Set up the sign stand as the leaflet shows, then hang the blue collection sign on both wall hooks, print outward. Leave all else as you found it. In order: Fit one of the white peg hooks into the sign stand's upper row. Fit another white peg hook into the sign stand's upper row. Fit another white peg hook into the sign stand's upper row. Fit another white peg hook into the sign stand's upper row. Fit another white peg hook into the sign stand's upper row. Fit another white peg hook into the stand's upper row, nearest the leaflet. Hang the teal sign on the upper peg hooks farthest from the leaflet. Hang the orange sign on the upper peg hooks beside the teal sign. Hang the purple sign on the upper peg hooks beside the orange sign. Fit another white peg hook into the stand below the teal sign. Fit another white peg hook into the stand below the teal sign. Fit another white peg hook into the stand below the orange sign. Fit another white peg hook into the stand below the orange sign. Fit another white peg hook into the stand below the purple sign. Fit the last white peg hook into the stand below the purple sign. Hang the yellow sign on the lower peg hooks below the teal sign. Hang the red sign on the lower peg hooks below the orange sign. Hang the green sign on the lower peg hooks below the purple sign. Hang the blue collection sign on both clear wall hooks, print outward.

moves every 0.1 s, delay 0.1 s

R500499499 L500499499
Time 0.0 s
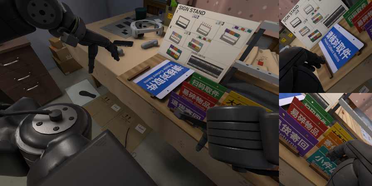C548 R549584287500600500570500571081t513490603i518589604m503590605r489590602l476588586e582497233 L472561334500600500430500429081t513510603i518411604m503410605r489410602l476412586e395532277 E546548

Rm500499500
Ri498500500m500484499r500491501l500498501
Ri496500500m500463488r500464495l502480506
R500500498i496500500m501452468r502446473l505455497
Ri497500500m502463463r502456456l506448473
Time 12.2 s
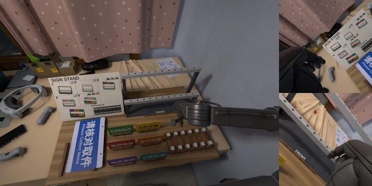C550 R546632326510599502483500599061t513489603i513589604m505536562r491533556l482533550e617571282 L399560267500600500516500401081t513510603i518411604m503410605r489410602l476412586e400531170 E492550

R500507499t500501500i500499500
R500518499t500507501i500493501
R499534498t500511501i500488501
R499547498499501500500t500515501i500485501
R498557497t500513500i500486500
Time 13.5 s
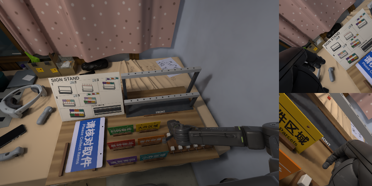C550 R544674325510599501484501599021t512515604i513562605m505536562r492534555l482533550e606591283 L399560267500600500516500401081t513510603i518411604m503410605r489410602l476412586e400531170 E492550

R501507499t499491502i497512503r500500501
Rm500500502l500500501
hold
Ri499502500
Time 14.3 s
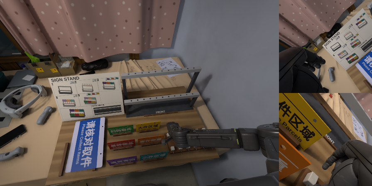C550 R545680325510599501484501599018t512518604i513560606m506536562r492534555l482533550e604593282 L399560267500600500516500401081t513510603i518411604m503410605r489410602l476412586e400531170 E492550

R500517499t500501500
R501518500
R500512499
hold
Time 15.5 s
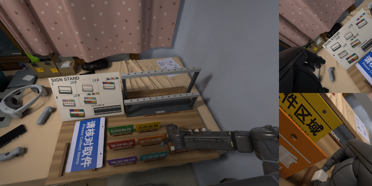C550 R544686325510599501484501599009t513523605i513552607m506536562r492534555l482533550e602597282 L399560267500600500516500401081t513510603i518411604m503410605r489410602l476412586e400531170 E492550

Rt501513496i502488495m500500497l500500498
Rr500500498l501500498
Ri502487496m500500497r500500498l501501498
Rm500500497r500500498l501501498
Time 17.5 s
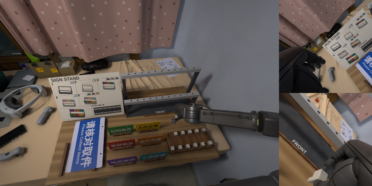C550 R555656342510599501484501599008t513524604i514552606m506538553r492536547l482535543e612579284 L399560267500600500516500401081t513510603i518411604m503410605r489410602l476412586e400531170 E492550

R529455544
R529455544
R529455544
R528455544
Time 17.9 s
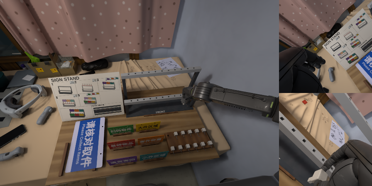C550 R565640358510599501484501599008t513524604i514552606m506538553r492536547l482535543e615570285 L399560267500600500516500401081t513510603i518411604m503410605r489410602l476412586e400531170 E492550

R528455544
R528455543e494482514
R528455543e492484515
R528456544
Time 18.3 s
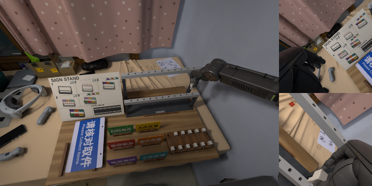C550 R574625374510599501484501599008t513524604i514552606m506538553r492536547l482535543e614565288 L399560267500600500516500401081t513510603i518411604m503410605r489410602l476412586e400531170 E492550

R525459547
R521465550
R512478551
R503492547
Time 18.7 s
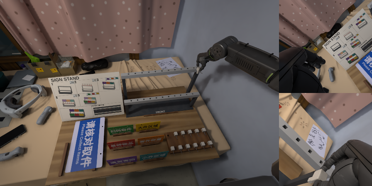C550 R583611392510600500484501599008t513524604i514552606m506538553r492536547l482535543e607561297 L399559267500600500516500401081t513510603i518411604m503410605r489410602l476412586e400531170 E492550

R498505534
R497511520
R499510508
R500506502
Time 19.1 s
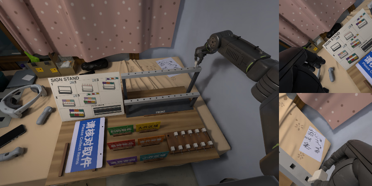C550 R583612403509600500484501599008t513524604i514552606m506538553r492536547l482535543e595562306 L399560266500600500516500401081t513510603i518411604m503410605r489410602l476412586e400531170 E492550

hold
hold
Rt503512497
hold
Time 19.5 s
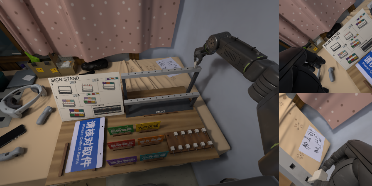C550 R582613404510599501484501599008t513524604i514552606m506538553r492536547l482535543e593562307 L399559266500600500516500401081t513510603i518411604m503410605r489410602l476412586e400531170 E492550

hold
R499500498501501500500
R498500498502502499500
R498501498503502499500
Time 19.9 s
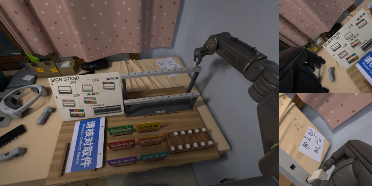C550 R582613404510599501485500599008t515524604i514552606m506538553r492536547l482535543e593563307 L399560266500600500516500401081t513510603i518411604m503410605r489410602l476412586e400531170 E492550

R499502499
R500503499t500512496
R500504499
hold
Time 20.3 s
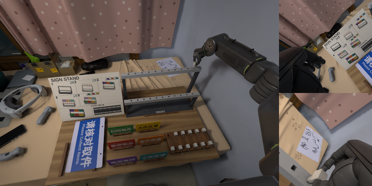C550 R582614404511599504486498599008t515524604i514552606m506538553r492536547l482535543e594563307 L399559266500600500516500401081t513510603i518411604m503410605r489410602l476412586e400531170 E492550

R500499499
R501499499
hold
hold
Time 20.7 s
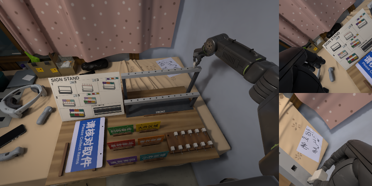C550 R582614404511599504486498599008t514524604i514552606m506538553r492536547l482535543e594563307 L399560266500600500516500401081t513510603i518411604m503410605r489410602l476412586e400531170 E492550

hold
hold
hold
R500497499
R500495499
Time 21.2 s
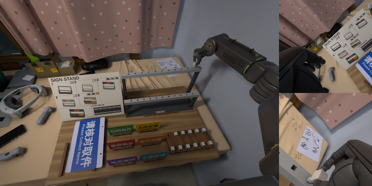C550 R582614404511599504486498599008t514524604i514552606m506538553r492536547l482535543e594563307 L399559266500600500516500401081t513510603i518411604m503410605r489410602l476412586e400531170 E492550

hold
R501497498
hold
hold
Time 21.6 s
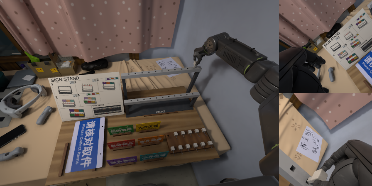C550 R582613404511599504486498599008t514524604i514552606m506538553r492536547l482535543e594563306 L399559266500600500516500401081t513510603i518411604m503410605r489410602l476412586e400531170 E492550

hold
hold
R500500499500498500500
R500501499500496499500
R500502499500496499500
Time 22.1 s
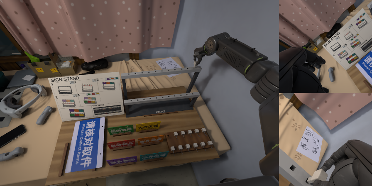C550 R582613404511599504485498599008t514524604i514552606m506538553r492536547l482535543e594563306 L399559266500600500516500401081t513510603i518411604m503410605r489410602l476412586e400531170 E492550

R500503499
R500504499
R500504499
hold
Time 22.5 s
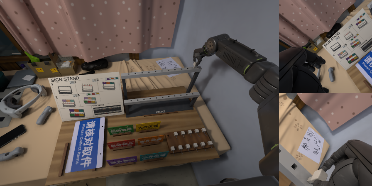C550 R582615404512599504482498598008t514524604i514552606m506538553r492536547l482535543e594563306 L399559266500600500516500401081t513510603i518411604m503410605r489410602l476412586e400531170 E492550

hold
R500499498
hold
hold
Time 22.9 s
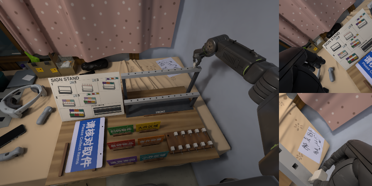C550 R582615404512599504482498598008t514524604i514552606m506538553r492536547l482535543e594564306 L399559266500600500516500401081t513510603i518411604m503410605r489410602l476412586e400531170 E492550

R500503499
R500507499
R500510499
R500510499t500509498i501490496
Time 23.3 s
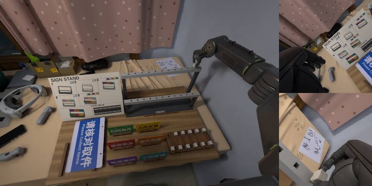C550 R582617404512599504482498598008t514524604i514552606m506538553r492536547l482535543e594564307 L399559266500600500516500401081t513510603i518411604m503410605r489410602l476412586e400531170 E492550

R500507498t500503499i500496499
Rt500499500i500501500
Rt500499500i500502500
Rt500498500i500502500
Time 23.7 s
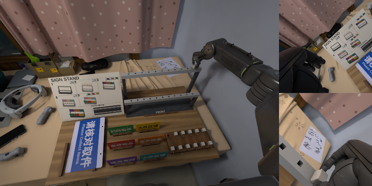C550 R582619404512599504482498598010t514523604i514553606m506538553r492536547l482535543e593566306 L399559266500600500516500401081t513510603i518411604m503410605r489410602l476412586e400531170 E492550

Rt500498500i500502500
Rt500494500i500506500m500500501r500499501l500499501
Ri500507499m500499505r500499504l500499503
Rt499497500i499506499m500500505r500499503
Rm500500505r500499506l501499505
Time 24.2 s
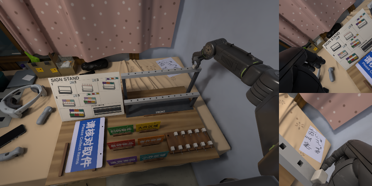C550 R582619404512599504482498598017t514518604i514559606m506537554r492535549l482534544e593566307 L399559266500600500516500401081t513510603i518411604m503410605r489410602l476412586e400531170 E492550

R500497499i499501500m500500505
R500491499
R501483497r500500502
R503477484l500500501
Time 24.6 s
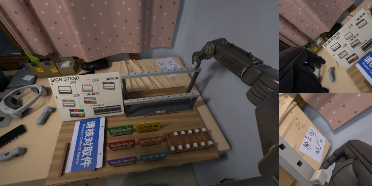C550 R582618404512599504482498598019t513517604i513562605m506537561r492534554l482533549e593565307 L399559266500600500516500401081t513510603i518411604m503410605r489410602l476412586e400531170 E492550

R504477469
R502490452
R498506442m500500501
R491525441e535500462
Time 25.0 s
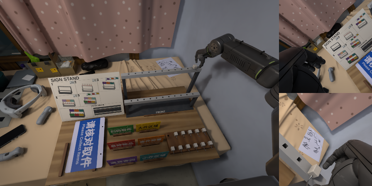C550 R583612396512599505482498598019t513517604i513562605m506537562r492534555l482533550e604562299 L399560266500600500516500401081t513510603i518411604m503410605r489410602l476412586e400531170 E492550

R484536445
R478543449498500501500
R476545451
R477545451
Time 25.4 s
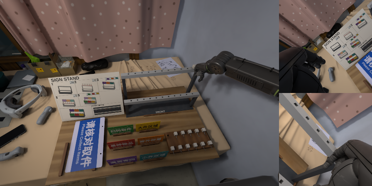C550 R578622377512599505483498598019t513517604i513562605m506537563r492534555l482533550e614563288 L399559267500600500516500401081t513510603i518411604m503410605r489410602l476412586e400531171 E492550

R477545450499501501500
R478544450
R478544450499500501500
R478544451499500501500
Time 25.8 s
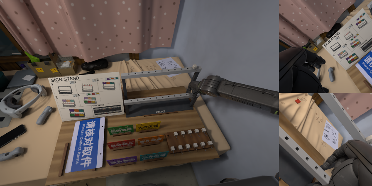C550 R571638359512599504484498599019t513517604i513562605m506537563r492534555l482533550e617568283 L399559266500600500516500401081t513510603i518411604m503410605r489410602l476412586e400531170 E492550

R477544452
R477544452499500501500
R477544453499500501500e494521497
R480542456
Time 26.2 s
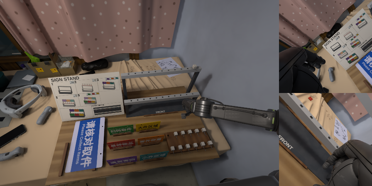C550 R564652345511599503484499599019t513517604i513562605m506537563r492534555l482533550e617575280 L399559267500600500516500401081t513510603i518411604m503410605r489410602l476412586e400531170 E492550

R483539463
R488538472
R491537480
R495532489
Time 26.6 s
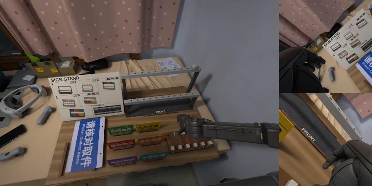C550 R558667330511599502484500599019t513517604i513562605m506537563r492534555l482533550e614583279 L399559267500600500516500401081t513510603i518411604m503410605r489410602l476412586e400531171 E492550

R498526494
R499516498
R500508498
hold
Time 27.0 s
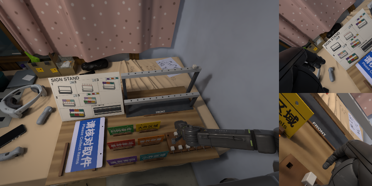C550 R556679326511599502484500599019t513517604i513562605m506537563r492534555l482533550e611589278 L399559267500600500516500401081t513510603i518411604m503410605r489410602l476412586e400531170 E492550

hold
hold
R500506500t500501500i500499500
R500513501t500505499i501495499m500500499r500500499
R500517501t500501500i500498500m499500500r499500500
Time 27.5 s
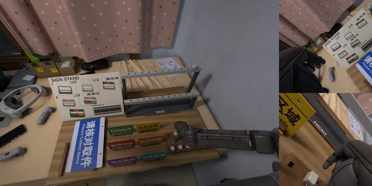C550 R556680326511599502484500599019t513518604i513562605m506537563r492534555l482533550e610590278 L399559267500600500516500401081t513510603i518411604m503410605r489410602l476412586e400531171 E492550

R499517500t500502500i500498500
R500512500t500505499i500495499m500500499r500500499l500500499
Rt500500501i500499500m501500500r500500501l500499500
Rt500504499i500496499m500500499r500500499l500500499
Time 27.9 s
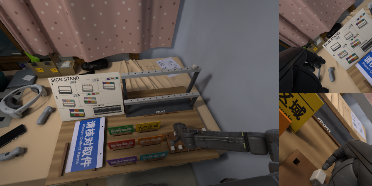C550 R556686326511599502484500599014t513521604i513558605m505537562r491534555l482533550e608593278 L399559267500600500516500401081t513510603i518411604m503410605r489410602l476412586e400531170 E492550

Rt499499501i499501501m500500501r500500501l500500501
Rt500503501i500498501
Rt500502501i500498501
Rt500504500i500495500
Rt500506500i500494500
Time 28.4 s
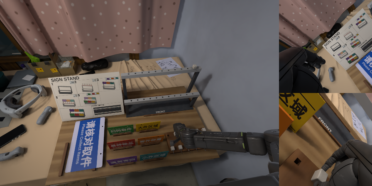C550 R556686327511599502484500599011t513523605i513556605m505537562r492534556l482533550e607593278 L399559267500600500516500401081t513510603i518411604m503410605r489410602l476412586e400531170 E492550

Rt500503499i500498499
Rt500507498i501494498m500500499r500500499l500500499
Rt501511496i502489496m500500497r500500497l501500498
Rt501513496i502488496
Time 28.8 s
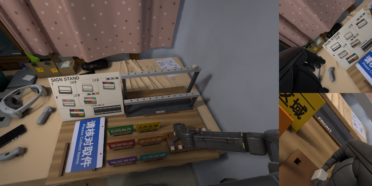C550 R556686327511599502484500599008t513525605i513554605m505537562r492534556l482533550e607593278 L399560267500600500516500401081t513510603i518411604m503410605r489410602l476412586e400531171 E492550

Ri502488496m500500497l501500498
Rm500500497r500500498l501500498
Rr500500498
Rm500500497r500500498l500500498
hold
R500499499m500500497r500500498l500500498
